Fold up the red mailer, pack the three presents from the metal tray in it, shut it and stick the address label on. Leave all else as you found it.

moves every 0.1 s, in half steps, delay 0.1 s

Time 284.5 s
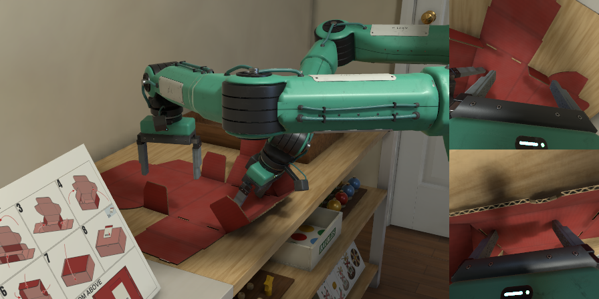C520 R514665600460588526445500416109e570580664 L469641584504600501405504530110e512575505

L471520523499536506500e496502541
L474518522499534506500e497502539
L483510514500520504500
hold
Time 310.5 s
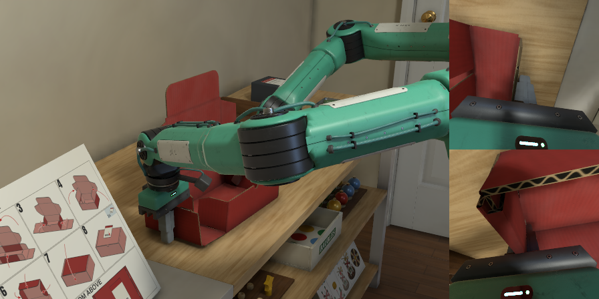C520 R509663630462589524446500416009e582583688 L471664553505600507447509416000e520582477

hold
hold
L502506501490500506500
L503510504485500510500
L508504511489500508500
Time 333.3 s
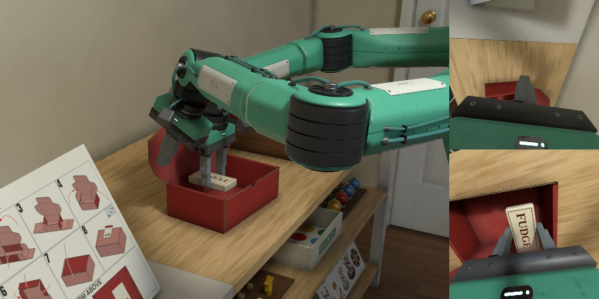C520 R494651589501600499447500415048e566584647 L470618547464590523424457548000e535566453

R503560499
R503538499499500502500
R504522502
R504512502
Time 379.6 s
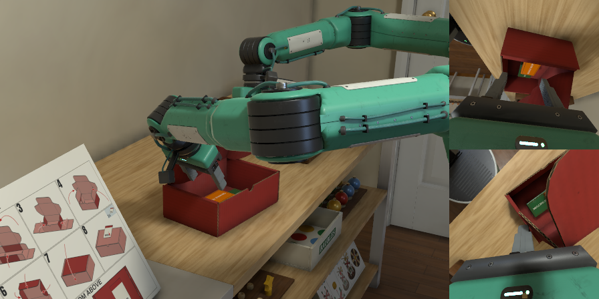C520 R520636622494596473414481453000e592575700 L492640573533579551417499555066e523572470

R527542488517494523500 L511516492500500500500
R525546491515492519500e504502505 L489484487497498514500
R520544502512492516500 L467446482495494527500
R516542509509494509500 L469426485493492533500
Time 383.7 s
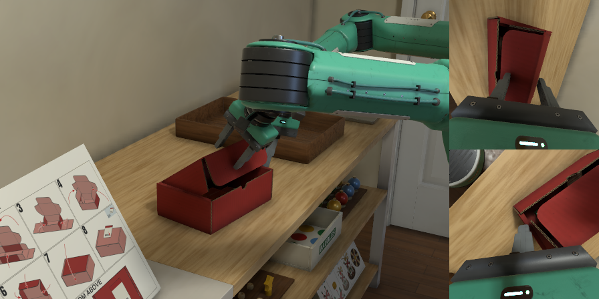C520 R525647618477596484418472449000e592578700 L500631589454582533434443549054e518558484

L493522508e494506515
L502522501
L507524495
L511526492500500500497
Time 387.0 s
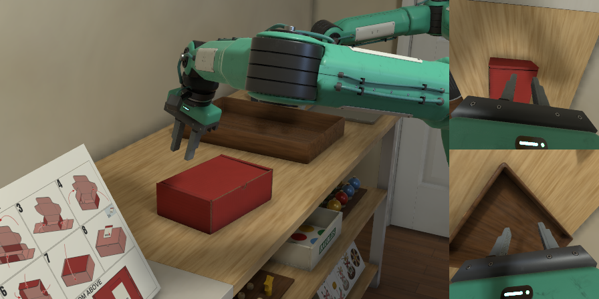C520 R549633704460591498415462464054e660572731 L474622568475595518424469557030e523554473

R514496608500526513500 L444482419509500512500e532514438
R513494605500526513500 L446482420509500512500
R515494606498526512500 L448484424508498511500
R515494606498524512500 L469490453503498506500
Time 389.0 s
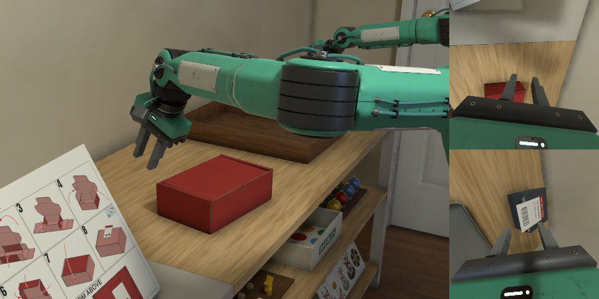C520 R566638812439568541443427538054e669580731 L461618549466591524427458554030e531558459

hold
hold
R501498498
L502498496
L500498496
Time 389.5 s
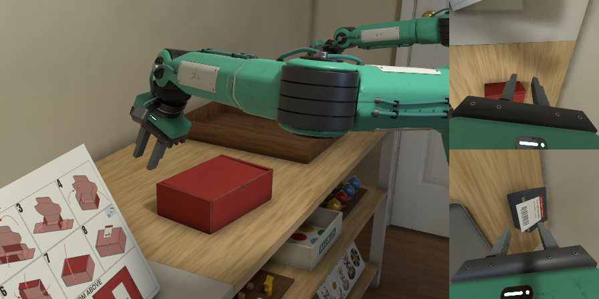C520 R566638812439568541443427538054e670580731 L461618548466591524427458554030e532558459

L500498496
hold
hold
R479508509499502502500
R457520520499504502500
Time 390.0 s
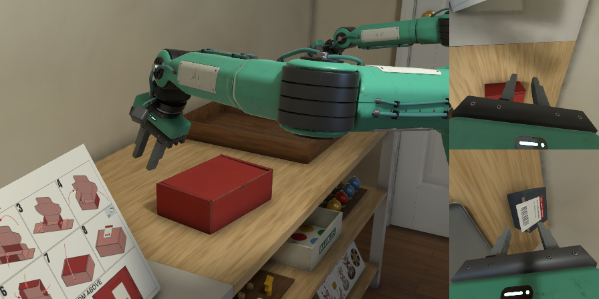C520 R566638813439568541443427538054e667580731 L461618548466591525427458554030e532558459

R454528523
R467530519
R479522514500500500500
R488512509
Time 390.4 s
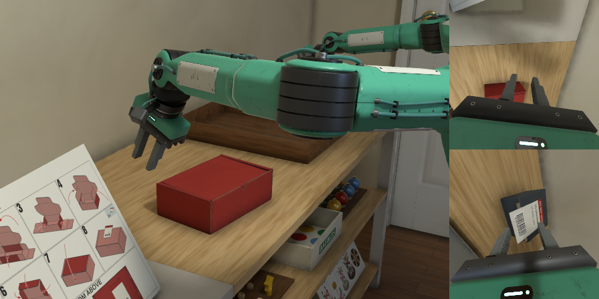C520 R557644817440568541444427539054e653586730 L460618548466591524427458554030e532558459

R496506503
R499500497
hold
R501496498
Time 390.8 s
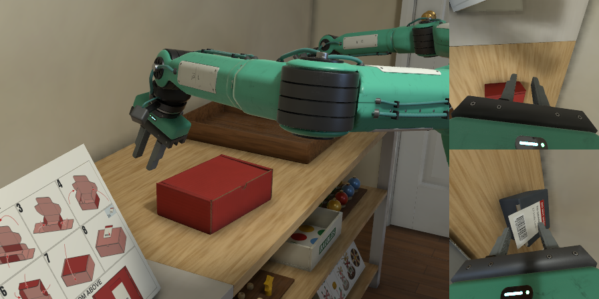C520 R556646818440568541444427539054e651587729 L460618548466591525427458554030e532558458

hold
R501496498500500500460
R502496496500500500460
R502496496500500500460
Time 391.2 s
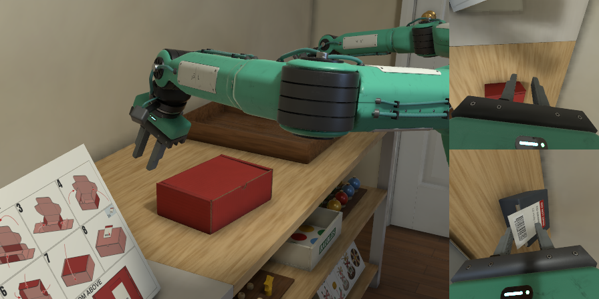C520 R556646818440569541444427539023e652587729 L461618548466591525427458554030e532558459

R497496501502500501477
hold
hold
hold
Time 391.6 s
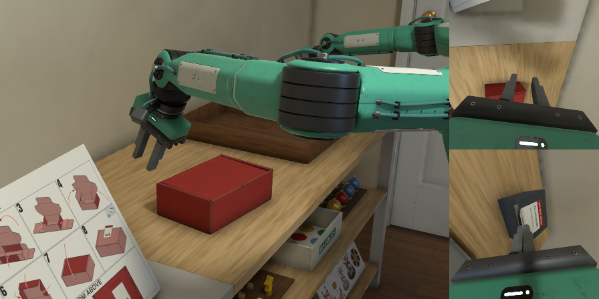C520 R556644818439567542445426538000e652586730 L460618548466591525427458554030e531558459

hold
R497500501
R497486501
R494472503
R491464504
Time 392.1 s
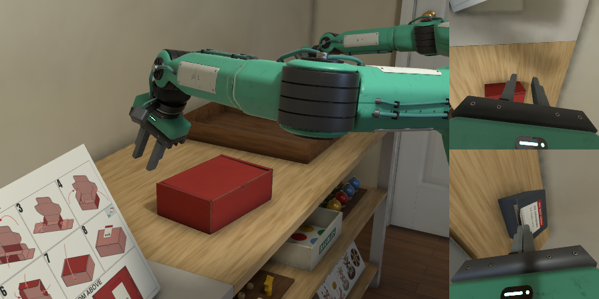C520 R555643819440568541444427539000e651585730 L460618548466591524427458554030e532558459

R491460504
R491458504
R490456506
R490452506
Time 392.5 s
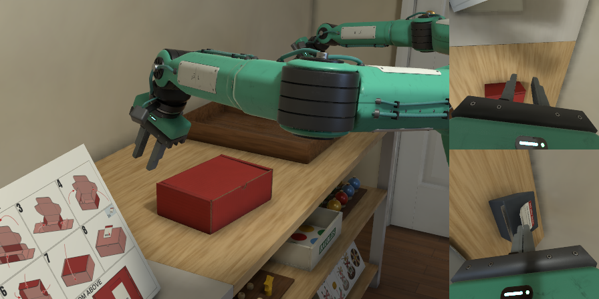C520 R553634820440568541444427539000e648582729 L460618548466591525427458554030e532558458

R498444499
R505440487
R499450452
R488466414
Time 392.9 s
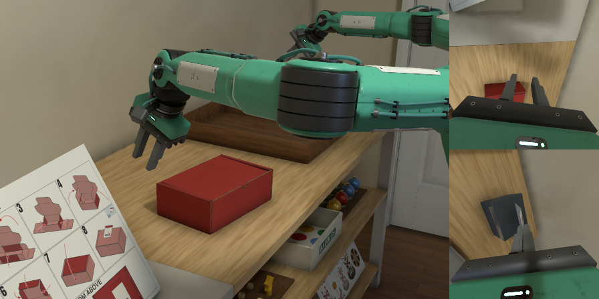C520 R552623819440568541444427539000e653576730 L460618548466591525427458554030e532558458

R482474395e557468504 Le497498505
R480476391
R478480390500502500500
R480484391
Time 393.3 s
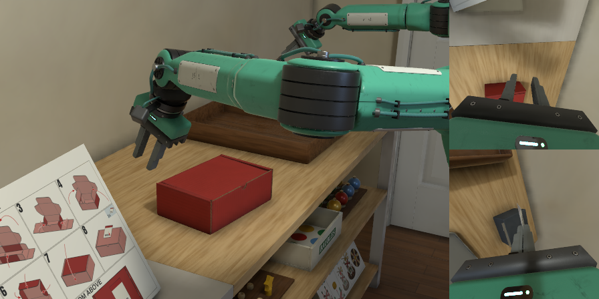C520 R548618797440568542444427539000e665571731 L460618548466591525427458554030e532558459

R480486391
R479484393
R479486393
R480488391e491488500
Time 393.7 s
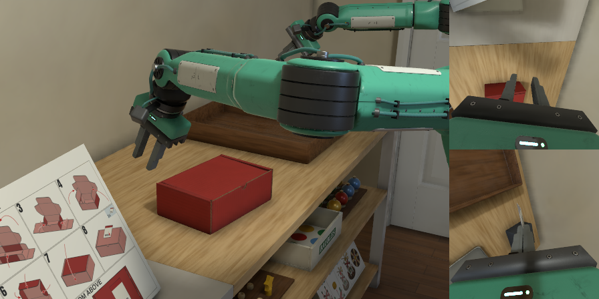C520 R544615773440568542444427539000e668570731 L460618548466591525427458554030e532558459

R480490394
R480490395
R479494393
R480494391499500502500
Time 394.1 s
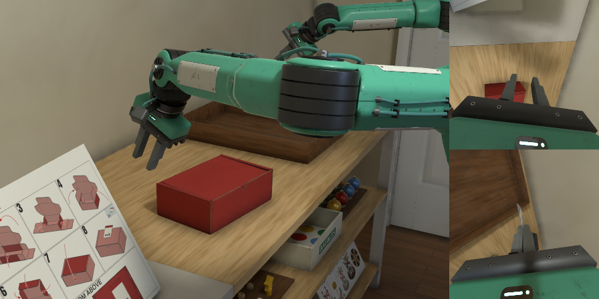C520 R539613750440568542444427539000e664568731 L460618548466591525427458554030e532558459

R480494391
R480494394500502500500e449488497
R479494393
R479496393
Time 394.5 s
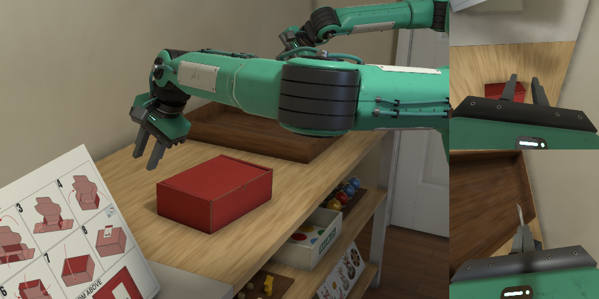C520 R534612726440568543445427540000e654567730 L460618548466591525427458554030e532558459

R481500392
R480500394e425492487
R480500394e421488482
R480502394e417492477
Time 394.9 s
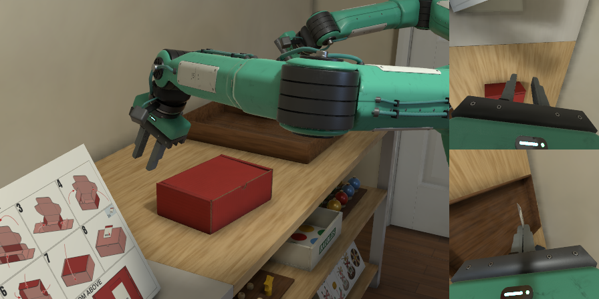C520 R530612702441568543445427540000e639565727 L460618548466591525427458554030e532557459

R480504394e414498474
R480504394e411498467
R480504394e407496458
R480506394e409498455
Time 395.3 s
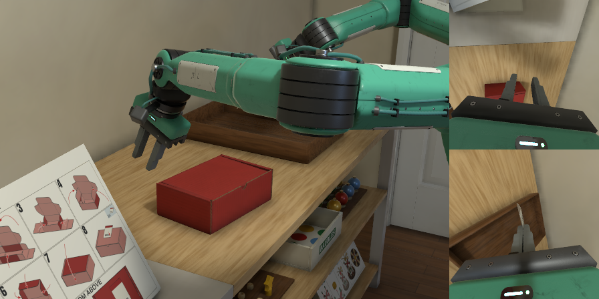C520 R525613679441568543445427540000e620564720 L460618548466591525427458554030e532558459

R480506394e408502448
R481508396e411506442
R482510395e412508436
R482512395500502500500e415506431
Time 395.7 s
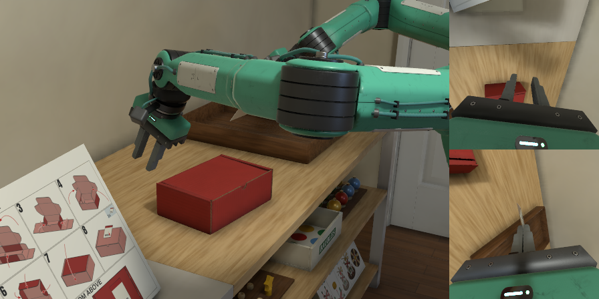C520 R520615655441568543445427540000e600565708 L460618548466591525427458554030e532557459

R481514396
R481516396
R480516398
R477518401
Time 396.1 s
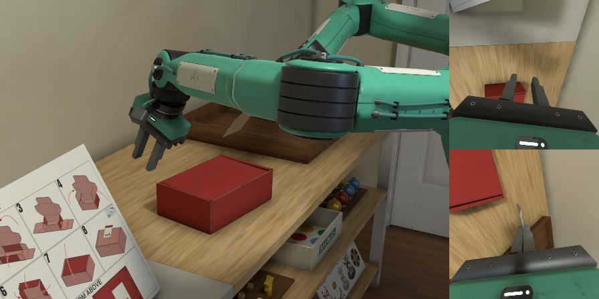C520 R516619632441568544445427540000e583567690 L460618548466591525427458554030e532558459

R463514405
R452512408
R445510413497500501500
R446508420
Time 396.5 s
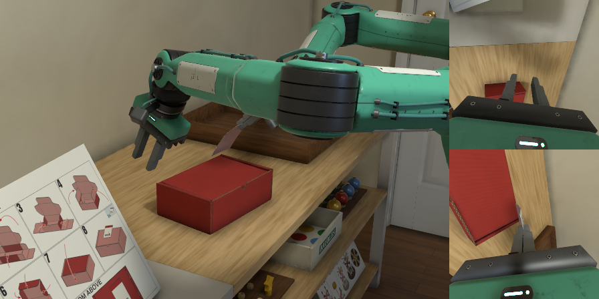C520 R507622611442568544445427540000e572571670 L460618548466591525427458554030e532558459

R467504452
R492500486
hold
hold
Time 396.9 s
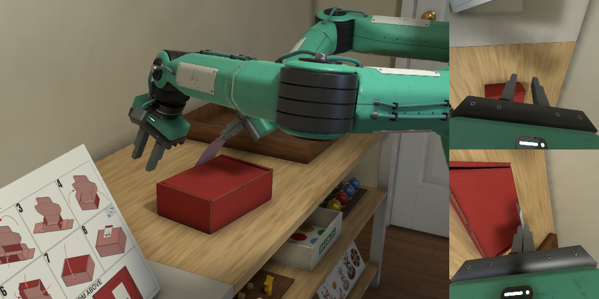C520 R500623602441568543445427541000e569572663 L460618548466591525427458554030e532558459

hold
hold
R504498502
hold
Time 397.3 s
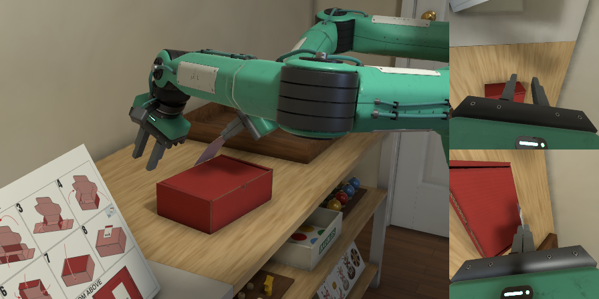C520 R500624602441568543445427541000e569572663 L460618548466591525427458554030e532558459

hold
hold
hold
R503510499
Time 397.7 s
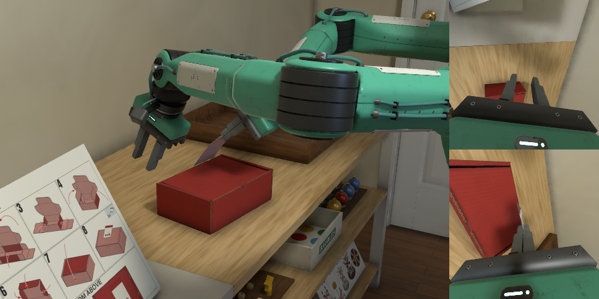C520 R500623602441568543445427541000e569571663 L460618548466591525427458554030e532558459

R505524496
R510530490
R517532486
R520534488
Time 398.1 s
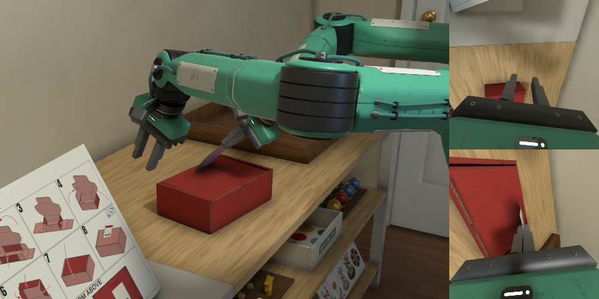C520 R502630600441568543445427541000e569575662 L460618548466591525427458554030e532558459

R519538490
R516538491
R515538492
R513530493
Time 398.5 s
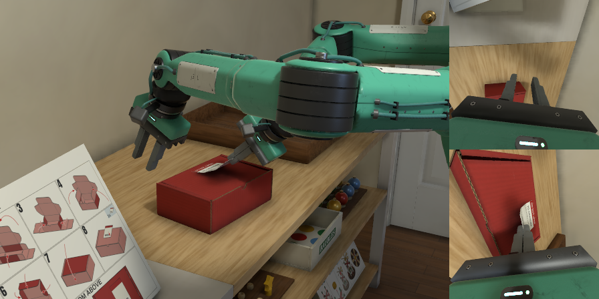C520 R506639598441568543445427541000e568580660 L460618548466591525427458554030e532558459

R509520496
R506508497
R505502498500500500516
R503498499
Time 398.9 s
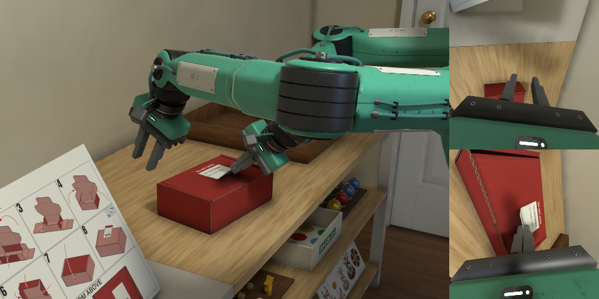C520 R507642597441568543445427541010e568582659 L460618548466591525427458554030e532558459

hold
hold
R505496498
R524488486
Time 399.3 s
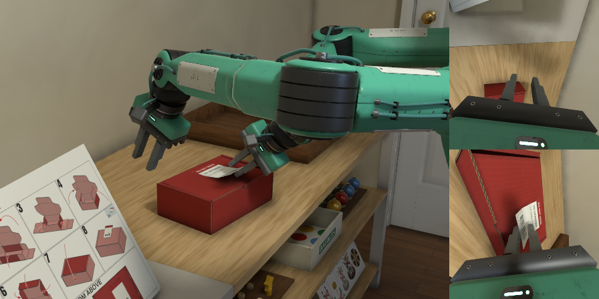C520 R507642597441568543445427541016e568582659 L460618548466591525427458554030e532558459

R539480474e494486481
R531484481e494482485 Le495504504
Re498492492
hold
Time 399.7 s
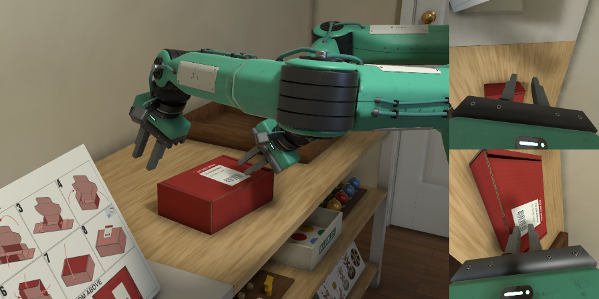C520 R512639593441568543445427541016e567579657 L461618548466591525427458554030e532558459

hold
hold
hold
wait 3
R494494506491502488484
